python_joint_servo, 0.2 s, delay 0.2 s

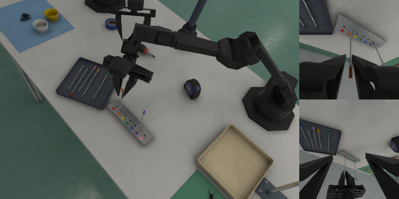R joints 62 3 104 -15 43 28, 312 -77 166, 40 37 -84, -68 74 0, 66. L joints 54 51 33 -28 86 70, 496 44 130, 48 15 -86, -30 95 0, 13. Camera 785 295 713, -48 -25 -84, -63 77 14
right.servo_j([1.081, 0.050, 1.816, -0.269, 0.749, 0.482])
right.gripper.move(0.066)
left.servo_j([0.934, 0.886, 0.570, -0.496, 1.507, 1.222])
left.gripper.move(0.013)

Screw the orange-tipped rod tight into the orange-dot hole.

left.servo_j([0.933, 0.889, 0.564, -0.499, 1.513, 1.220])
left.gripper.move(0.006)
